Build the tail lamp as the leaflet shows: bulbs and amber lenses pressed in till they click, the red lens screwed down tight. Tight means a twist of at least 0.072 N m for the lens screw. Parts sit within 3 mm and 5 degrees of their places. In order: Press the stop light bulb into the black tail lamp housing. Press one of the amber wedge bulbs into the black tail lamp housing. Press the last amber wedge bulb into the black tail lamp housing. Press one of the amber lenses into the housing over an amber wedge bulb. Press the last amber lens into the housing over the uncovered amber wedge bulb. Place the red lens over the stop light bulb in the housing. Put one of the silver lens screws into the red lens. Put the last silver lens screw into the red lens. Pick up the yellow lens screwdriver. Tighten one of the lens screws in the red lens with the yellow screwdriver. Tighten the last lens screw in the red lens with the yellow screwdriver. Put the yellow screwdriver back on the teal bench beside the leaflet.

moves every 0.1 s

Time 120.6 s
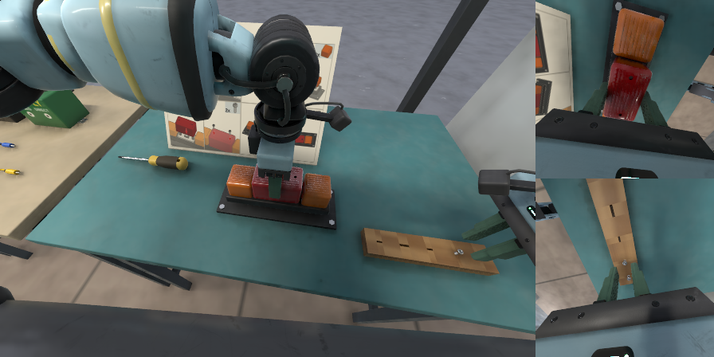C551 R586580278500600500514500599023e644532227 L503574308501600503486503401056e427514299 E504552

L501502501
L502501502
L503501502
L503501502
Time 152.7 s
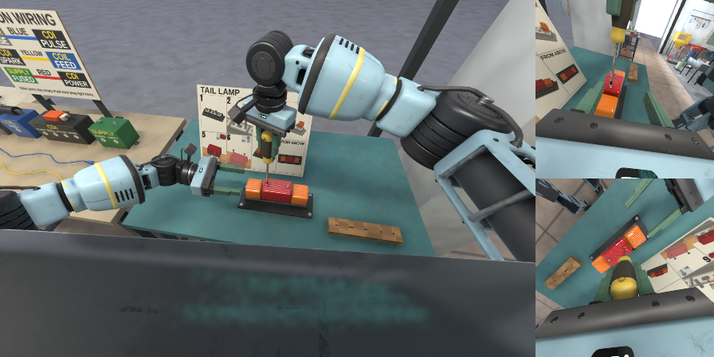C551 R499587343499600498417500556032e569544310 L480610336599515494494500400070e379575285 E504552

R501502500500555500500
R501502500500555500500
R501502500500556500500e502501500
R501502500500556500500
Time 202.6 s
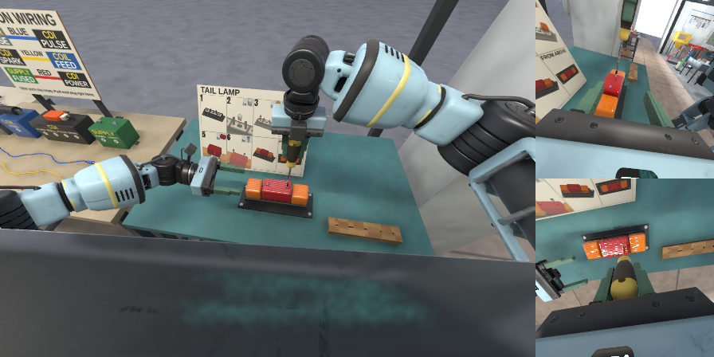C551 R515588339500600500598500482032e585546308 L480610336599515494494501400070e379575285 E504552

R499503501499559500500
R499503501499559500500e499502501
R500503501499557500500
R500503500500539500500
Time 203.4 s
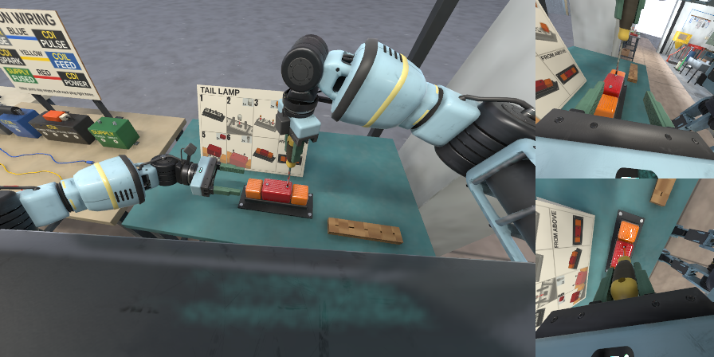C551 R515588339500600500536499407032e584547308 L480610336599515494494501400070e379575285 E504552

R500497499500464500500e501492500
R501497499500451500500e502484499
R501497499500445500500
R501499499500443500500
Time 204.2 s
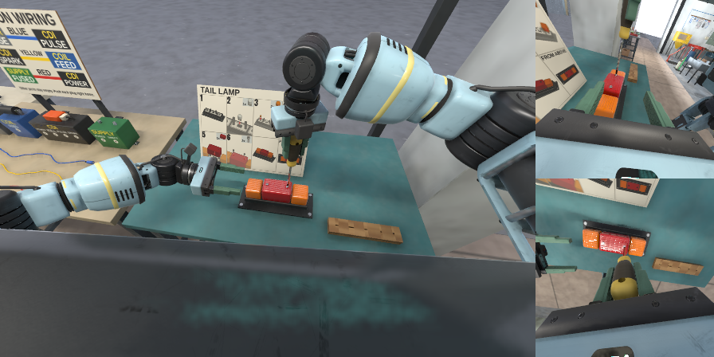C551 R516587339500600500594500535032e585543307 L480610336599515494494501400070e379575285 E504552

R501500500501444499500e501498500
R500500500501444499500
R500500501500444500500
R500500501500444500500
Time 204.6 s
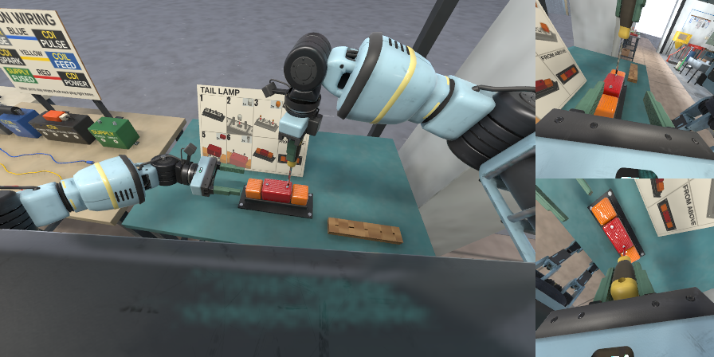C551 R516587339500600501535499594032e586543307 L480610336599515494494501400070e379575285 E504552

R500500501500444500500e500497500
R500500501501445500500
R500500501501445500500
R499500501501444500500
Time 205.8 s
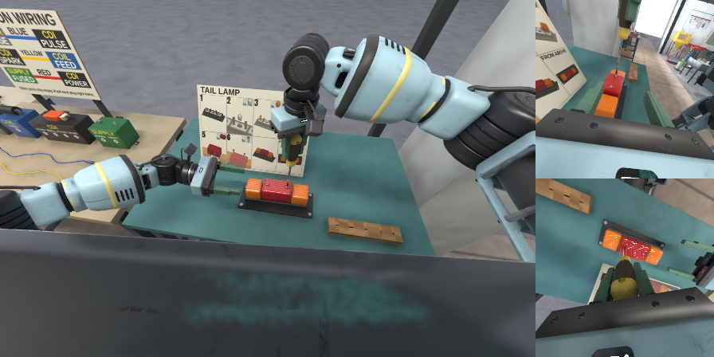C551 R515588340500600499411499454032e585543308 L480610336599515494494501400070e379575285 E504552

R501503500500527501500e502501500
R501503500500550501500
R501503500499556500500
R501503501499557500500
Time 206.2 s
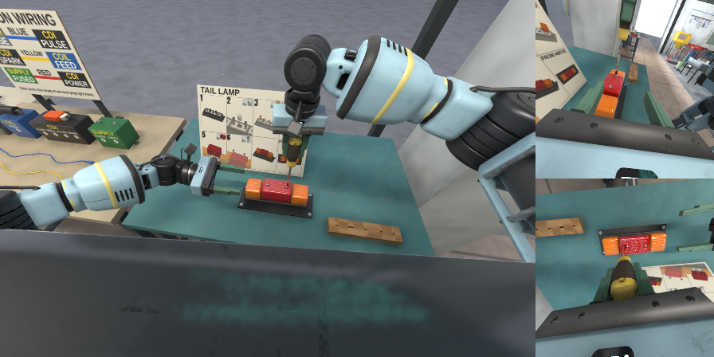C551 R515588340499600500401499510032e585543307 L480610336599516494494501400070e379575285 E504552

R501503500499557500500e501500499
R501503500500557500500
R501503500500557500500
R501503500500557500500
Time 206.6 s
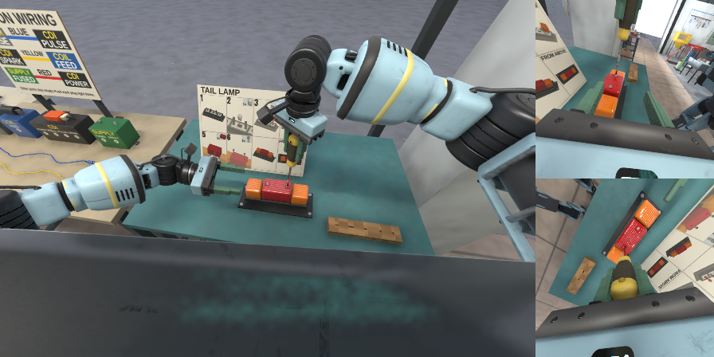C551 R516588340499600500442499582032e586543308 L480610337599515494494501400070e379575285 E504552

R501503500500557500500e501500500
R501503500499557500500
R500503500499556500500
R500503499500556499500
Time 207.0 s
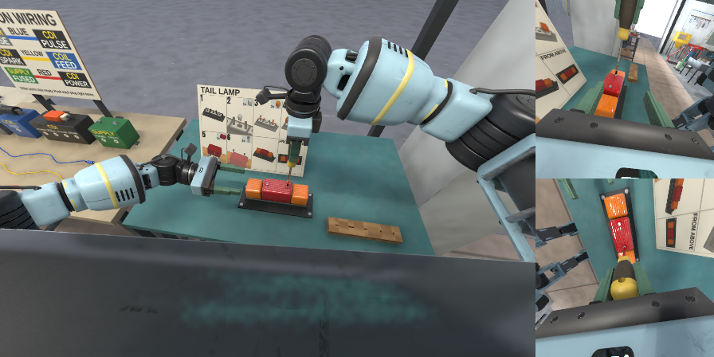C551 R516588340499600500523500597032e586544307 L480610337599515494494501400070e379575285 E504552

R500503499500557499500e499500501
R500503499499557500500
R500503500499558500500
R500503499499559500500e499501500
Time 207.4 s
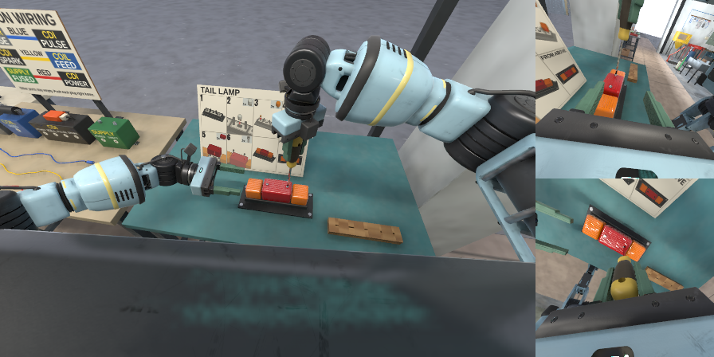C551 R515588339500600500588500547032e585544307 L480610336599515494494501400070e379575285 E504552

R499503499499560500500
R499503500499560500500
R499503500499559500500
R499503500499559500500e499501500
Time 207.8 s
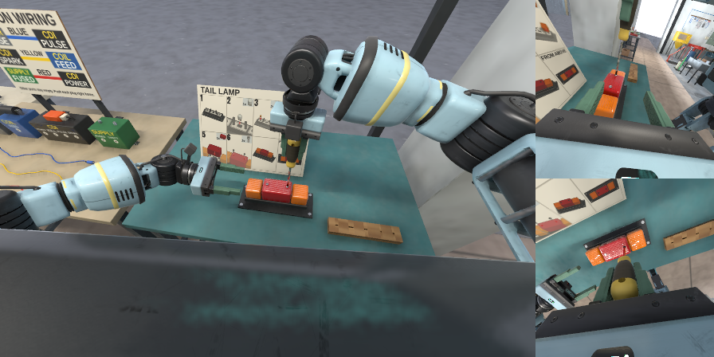C551 R515588339501600500592499461032e584545308 L480610336599515494494501400070e379575285 E504552

R499503500499560500500
R500503501499558500500
R500503501499540501500
hold
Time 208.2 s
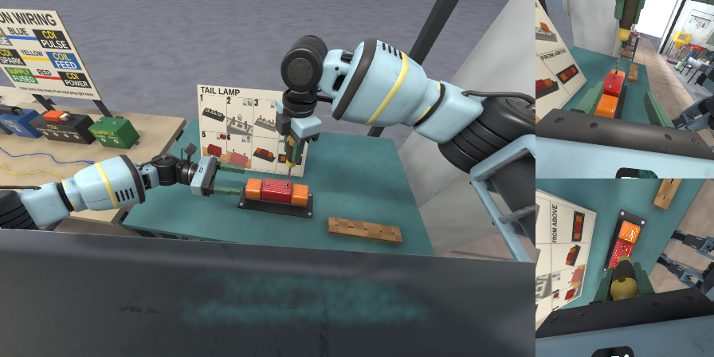C551 R515588340500600499539499408032e584545308 L480610336599515494494501400070e379575285 E504552

R500503500500504500500
hold
hold
R500500499500483500500
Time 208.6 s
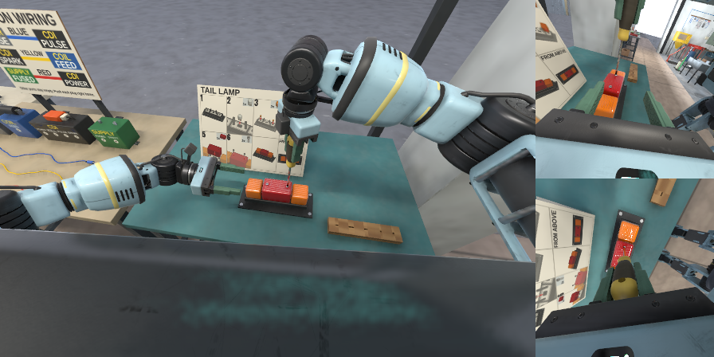C551 R515588340500600499536499407032e584545308 L480610337599515494494501400070e379575285 E504552

R500497499500464500500e501495500
R501497499500452500500
R501498499500446500500
R501499499500443500500
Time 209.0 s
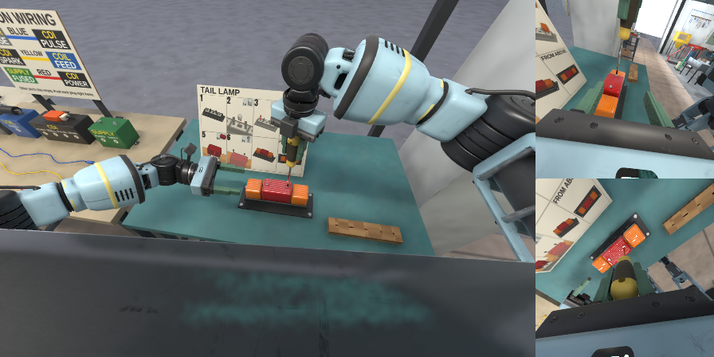C551 R515587339500600499581499441032e584544308 L480610336599515494494501400070e379575285 E504552

R501500500500442500500e501497500
R501500500501442500500
R501500500501442500500
R501500500501442500500
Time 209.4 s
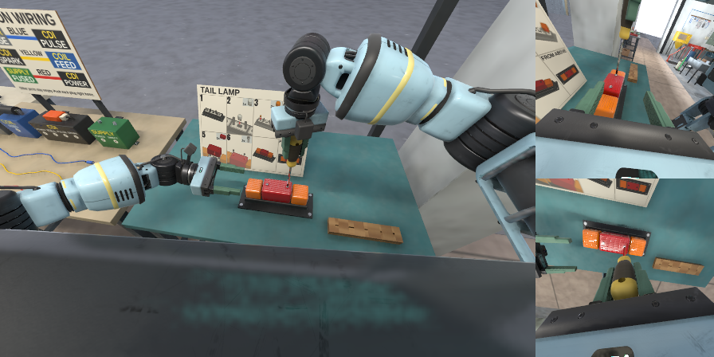C551 R515587339500600500594500535032e585544307 L480610336599515494494501400070e379575285 E504552

R501500501500443499500e501497499
R501500501500444499500
R500499501501445500500
R500501501501445500500
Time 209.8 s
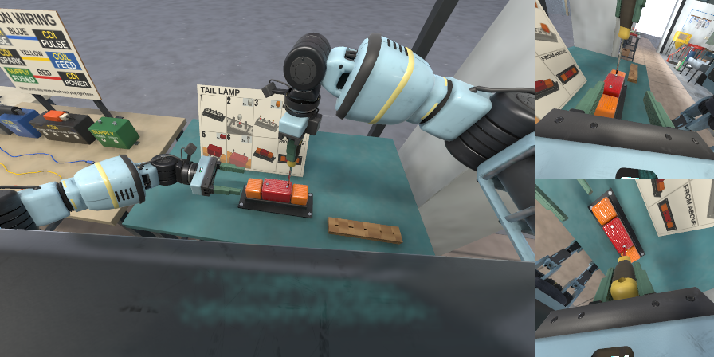C551 R516587340500600501535499594032e586543307 L480610337599515494494501400070e379575285 E504552

R501500501501444500500
R500500501500444500500e501497500
R500500501500445500500
R499499501501445500500
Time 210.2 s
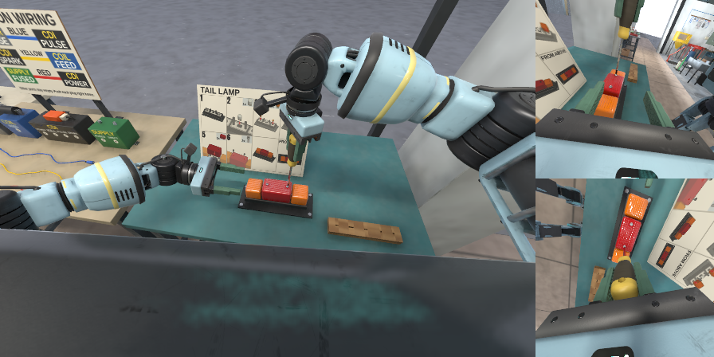C551 R516587340499600500453499588032e586543307 L480610336599515494494501400070e379575285 E504552

R499500501501444500500
R499500500501444500500
R499500500501445500500e499497500
R499500500501444500500
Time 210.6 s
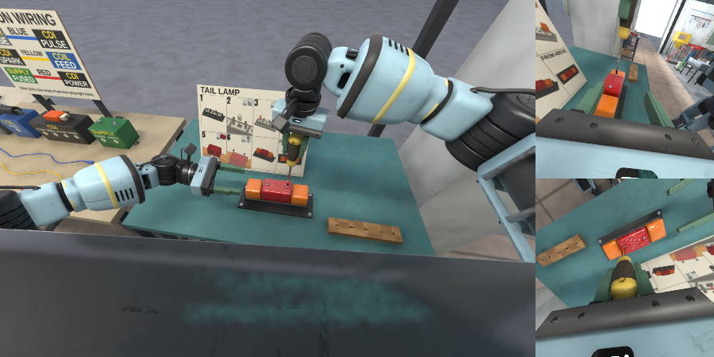C551 R516587340499600500403499523032e586543307 L480610336599516494494501400070e379575285 E504552

R499500500501443500500
R499502500500450499500
R499504500500466500500
R500504500500493500500
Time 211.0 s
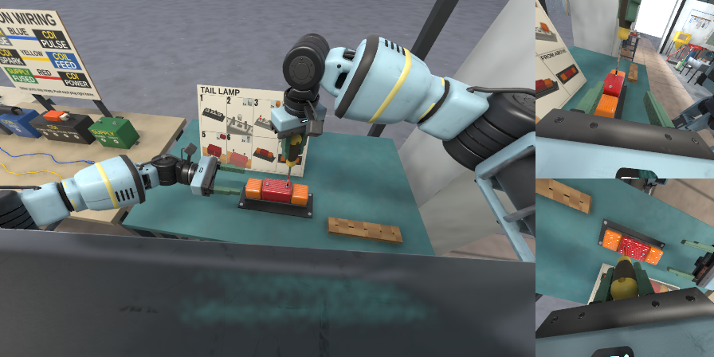C551 R515588340499600499411499454032e585544308 L480610337599515494494501400070e379575285 E504552

R501503500500527500500e502499500
R501503500500550500500
R501503500499557500500
R502503500499557500500
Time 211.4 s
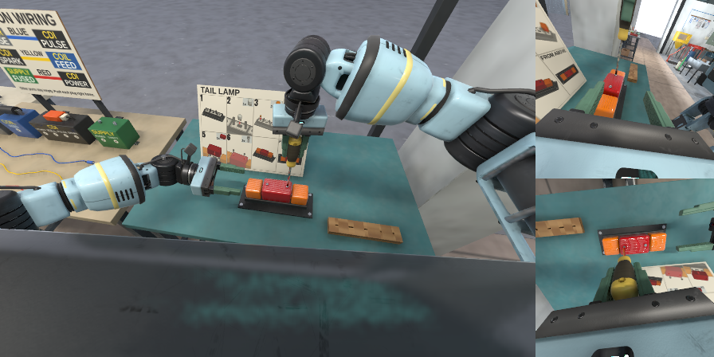C551 R515588340499600500400499500032e585544308 L480610336599515494494501400070e379575285 E504552

R502502500499557500500e502500499
R501502500499557500500
R501502499500557500500
R501502499500556500500
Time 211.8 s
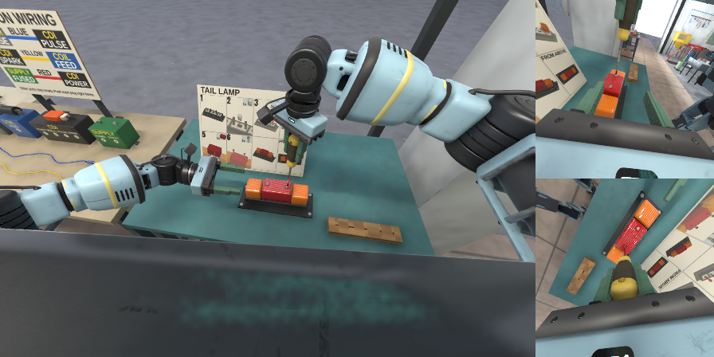C551 R516588340499600500434499575032e586544307 L480610337599515494494501400070e379575285 E504552

R501502499499557500500e500500500
R500502499499557500500
R500502499499557500500
R500502499499557500500e499501501
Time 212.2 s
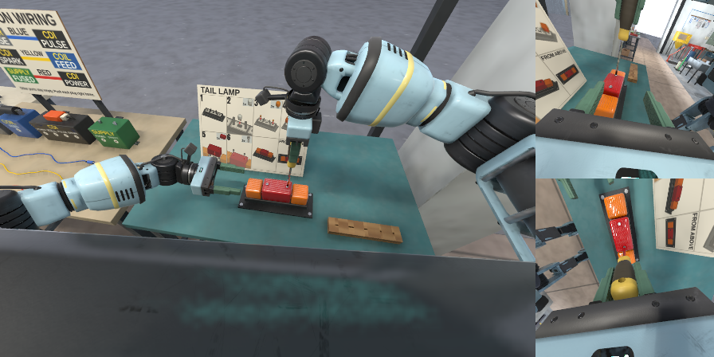C551 R516588340500600501512499599032e586545307 L480610337599515494494501400070e379575285 E504552

R500503499499557500500
R500503499499556500500
R499503499499557500500
R499502500499559500500e498500500
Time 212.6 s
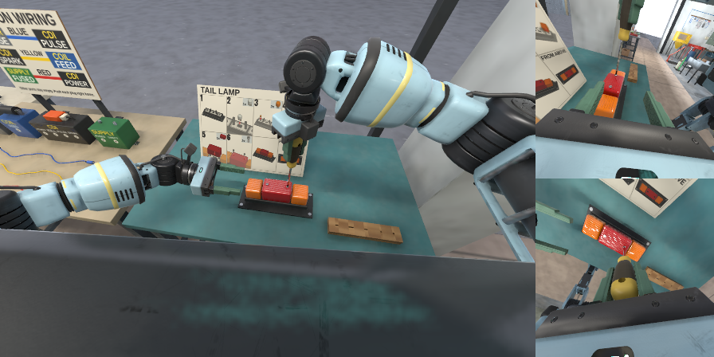C551 R516588339500600501583500556032e585545307 L480610336599515494494501400070e379575285 E504552

R499503500499560500500
R499503500499560500500
R499503500499559500500
R499503500499559500500e500501501
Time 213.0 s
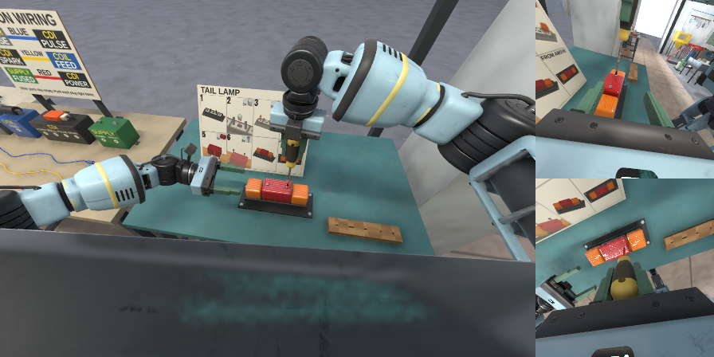C551 R515588340501600500592499460032e584546308 L480610337599515494494501400070e379575285 E504552

R500503501499559500500
R500503501499557500500
R500503500500539500500
R500503500500516500500
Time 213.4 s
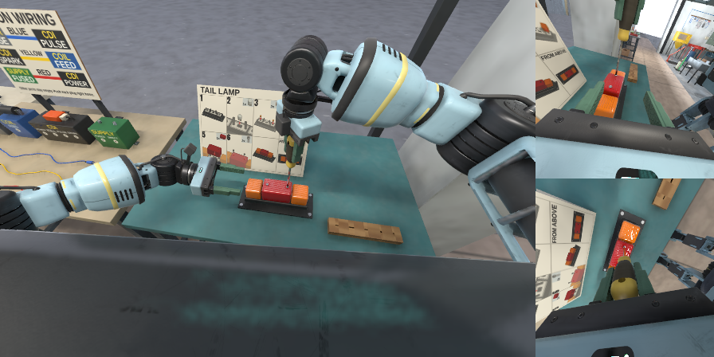C551 R515588339500600499539499408032e584546308 L480610336599515494494501400070e379575285 E504552

hold
hold
R500500499500483500500
R500497499500464500500
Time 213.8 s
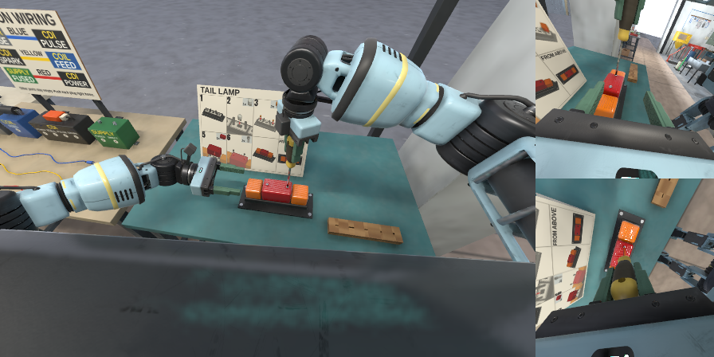C551 R515588339500600499545499411032e584546308 L480610336599515494494501400070e379575285 E504552

R501497499500452500500e501494499
R501497499500445500500
R502499499500442500500
R502501500500442500500
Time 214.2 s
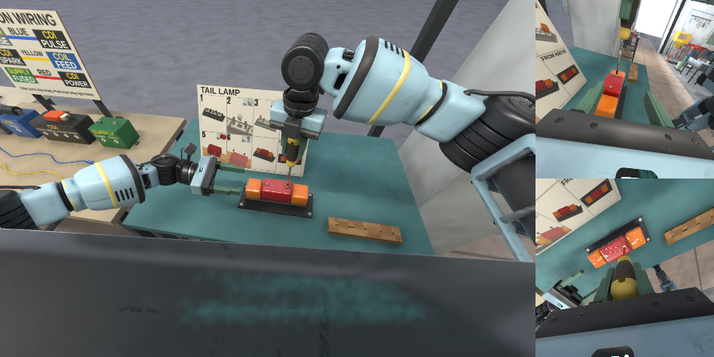C551 R515587339501600499596499471032e584545308 L480610337599515494494501400070e379575285 E504552

R501500501501442500500
R501500500501442499500e502496500
R501500500501443499500
R501500501500444500500
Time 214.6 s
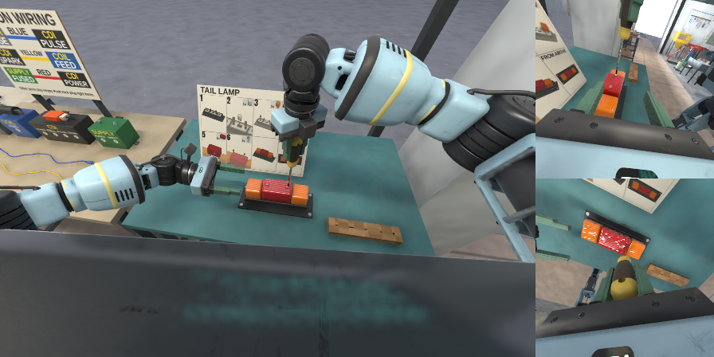C551 R516587339501600501584499555032e585544307 L480610336599515494494501400070e379575285 E504552

R501499501500444500500
R501500501501444500500e502497499
R500500501501444500500
R499500501500445500500
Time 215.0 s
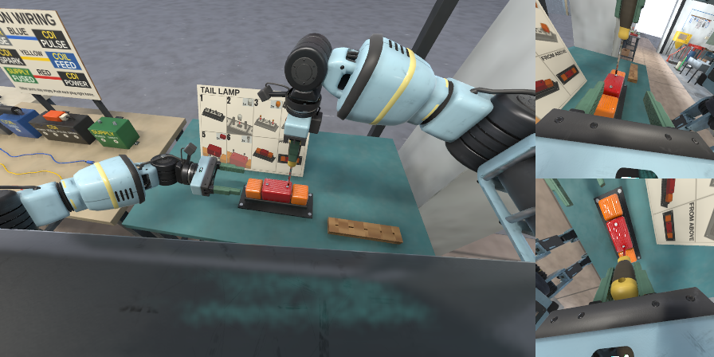C551 R516587340500600501514499599032e586544307 L480610337599515494494501400070e379575285 E504552

R499501501500445500500
R500500501501444500500
R500499501501444500500e501496500
R499500500501445500500
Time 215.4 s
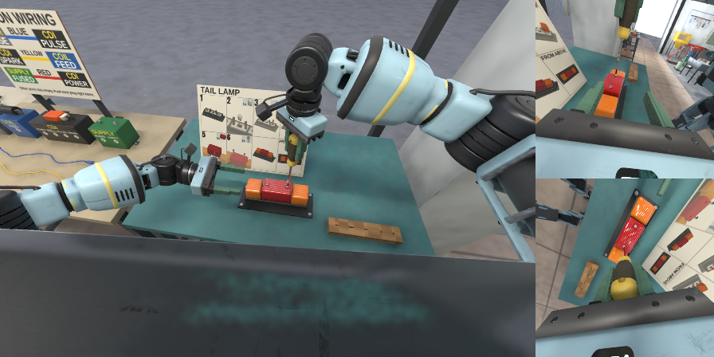C551 R516587340499600501435499576032e586544307 L480610336599515494494501400070e379575285 E504552

R499500500501444500500
R499500500501444500500
R499500501501444500500
R498500500500443499500e498497501
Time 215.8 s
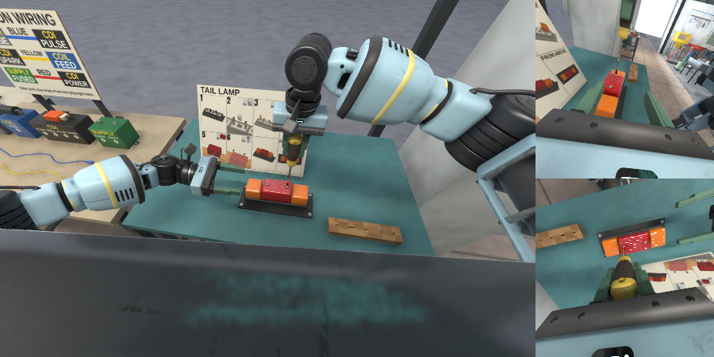C551 R515588340498600500400498501032e585544307 L480610336599515494494501400070e379575285 E504552

R499501499500450499500
R499503500500466500500
R500505500500493501500
R501504500500527501500
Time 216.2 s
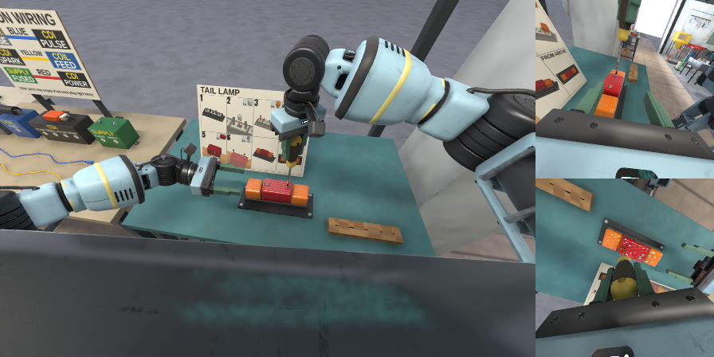C551 R515588340499600500411499455032e585544307 L480610336599515494494501400070e379574285 E504552

R501502500499549500500e502500499
R501503501499556500500
R501503500499557500500
R501503500500557500500
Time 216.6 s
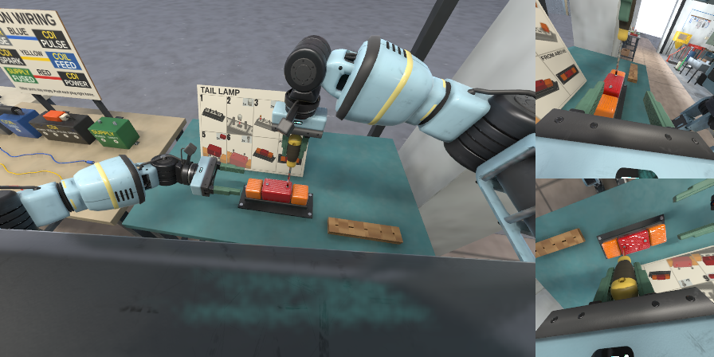C551 R515588340499600500402499521032e585544307 L480610336599515494494501400070e379575285 E504552

R501503500500557500500e501501499
R501503500499557500500
R501503500499557500500
R501503499500556500500
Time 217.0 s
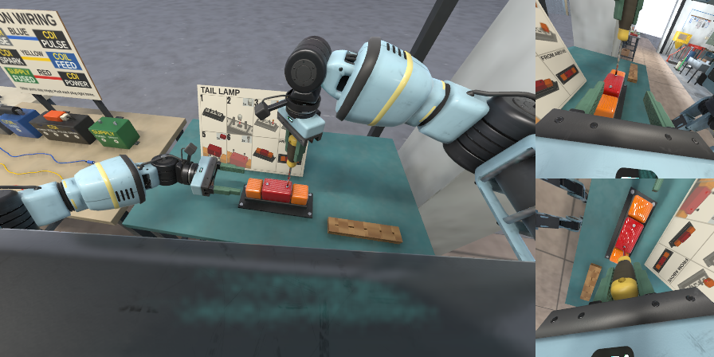C551 R516589340499600500461499592032e585545308 L480610337599515494494501400070e379575285 E504552

R501503499500556500500e501500500
R501503499500557500500
R500503499499557500500
R500503500499557500500
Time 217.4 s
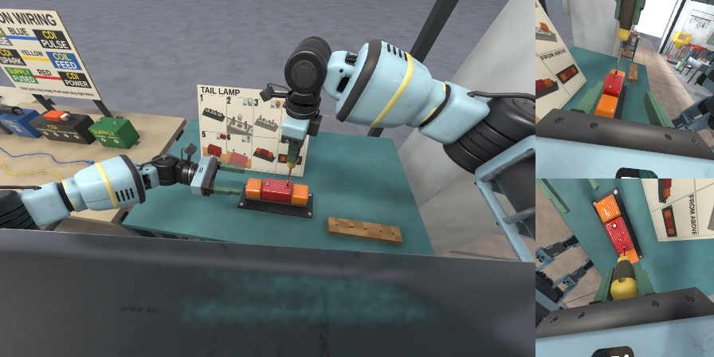C551 R516589340500600501543499590032e586545307 L480610337599515494494501400070e379575285 E504552

R500503499499557499500
R499503499499557499500e498500501
R500503499499558500500
R500503500499560500500
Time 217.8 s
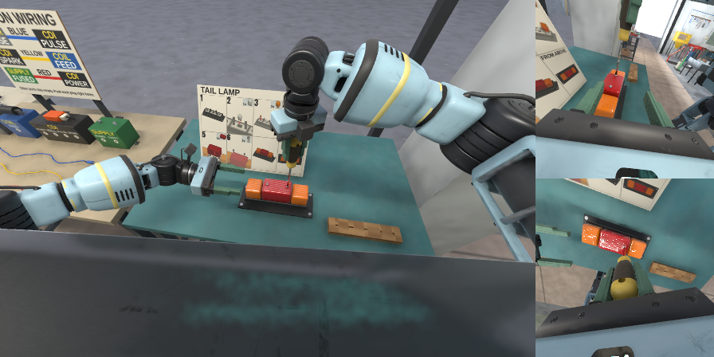C551 R515588339501600500593499537032e585546308 L480610336599515494494501400070e379575285 E504552

R499503500499560500500
R499503500499559500500e498502500
R499503500499559500500
R500503500499560500500
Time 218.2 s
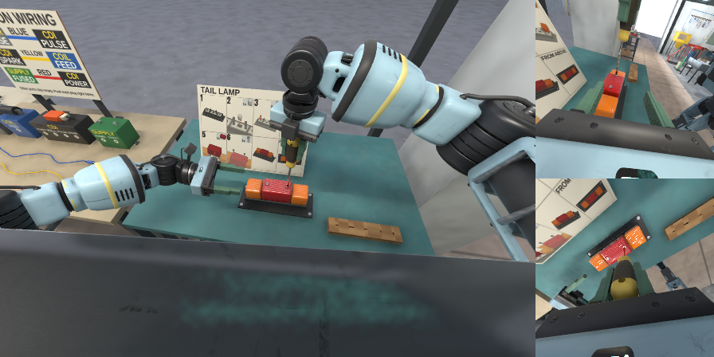C551 R515589340501600500581499442032e584547308 L480610337599515494494501400070e379575285 E504552

R500503500499558500500
R500503500499539500500e500501500
R500503500499516500500
hold
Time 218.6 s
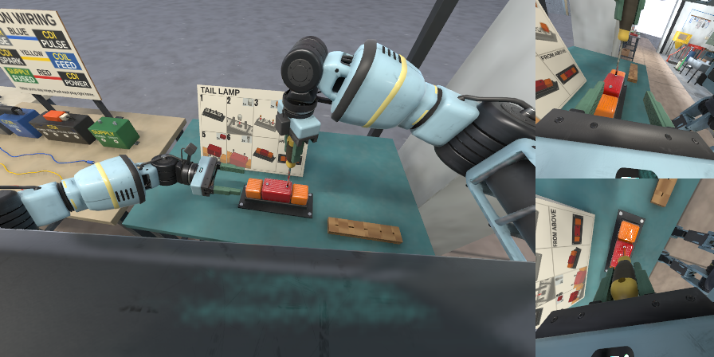C551 R515589340500600499537499407032e584547308 L480610337599515494494501400070e379575285 E504552

hold
R500500499500483500500
R500497499500465500500e501494500
R500496499500453500500e502485500
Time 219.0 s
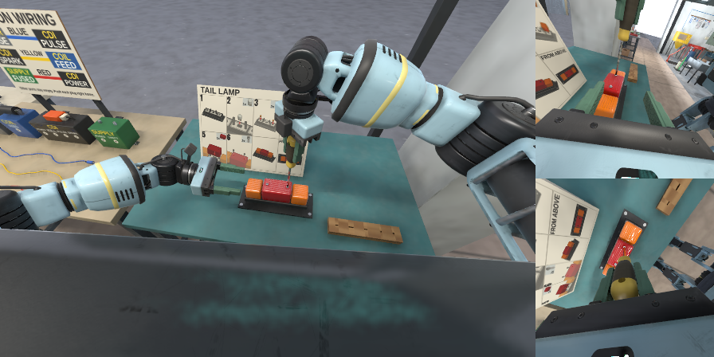C551 R515588339500600499559499420032e584546308 L480610336599515494494500400070e379575285 E504552

R501497499500445500500e502487500
R501500499500442500500
R502501500500442500500
R502500500501442500500e502498499
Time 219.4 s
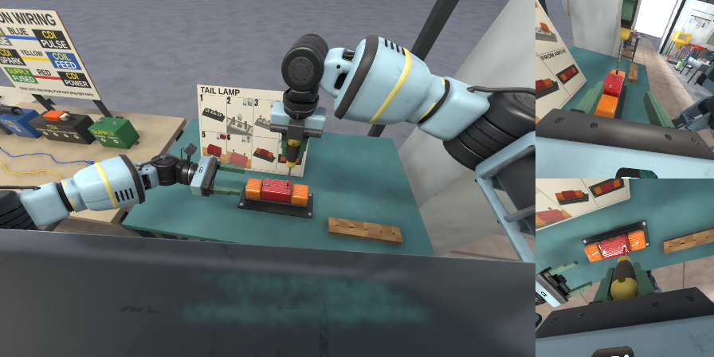C551 R515588339501600499598499481032e585543308 L480610336599515494494501400070e379575285 E504552

R501500500501442500500
R501499500501443500500
R501501501500444499500
R501500501501444499500e501498500
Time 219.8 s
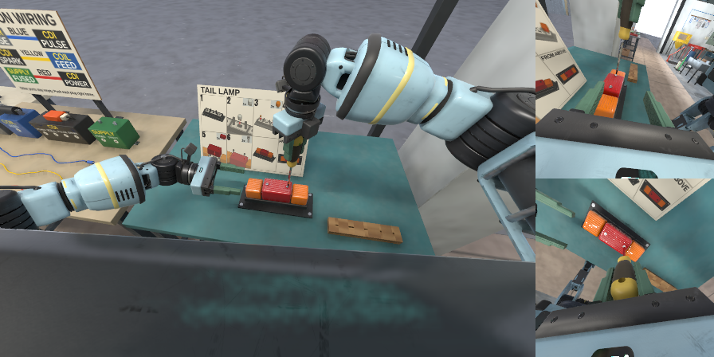C551 R516588339501600500570499571032e585543308 L480610337599515494494501400070e379575285 E504552

R500500501501444500500
R500500501500444500500
R500500501500445500500
R500500501501444500500e501497500
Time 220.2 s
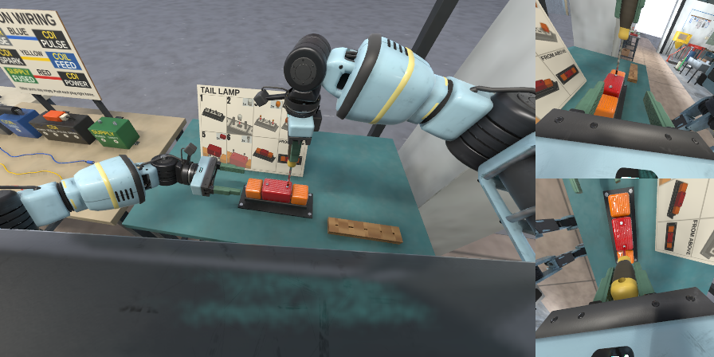C551 R516588340500600501503499600032e586543307 L480610336599515494494501400070e379575285 E504552

R500500501501444500500
R499500501501445500500
R499500501500445500500
R499500500500444499500
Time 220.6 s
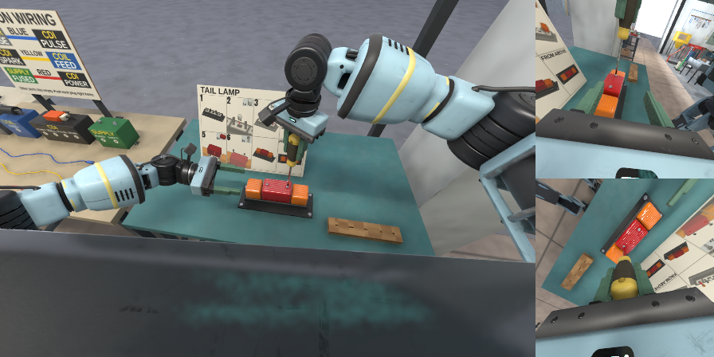C551 R516588340499600500421499561032e586543307 L480610336599515494494501400070e379575285 E504552

R499500500501444500500e499497500
R499500500501444500500
R499499500501443500500
R499501500500450500500
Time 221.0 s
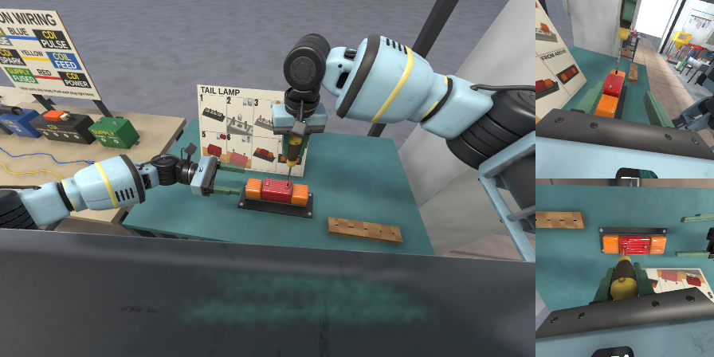C551 R515588340499600500400499490032e585543308 L480610337599515494494501400070e379575285 E504552

R500504500500466500500
R500505500500492500500
R501503500500526500500e501499500
R501502501500549500500
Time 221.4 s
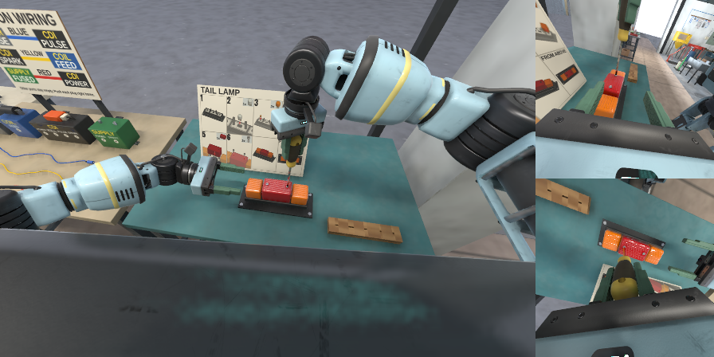C551 R515589340499600500405499468032e585543308 L480610337599515494494501400070e379575285 E504552

R501502501499556500500
R501502500499557500500
R501502500500557500500e502499500
R501502499500557500500
